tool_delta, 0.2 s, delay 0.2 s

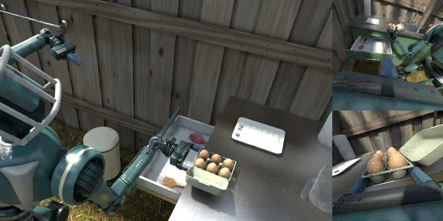R 193 868 745, 90 1 -44, -44 1 -90, 103. L -381 679 1170, 78 37 -51, -55 0 -84, 0. Camera 1169, 3 63 78, 100 -5 0

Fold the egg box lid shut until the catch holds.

R499499498502500500499 L500500500500500500501
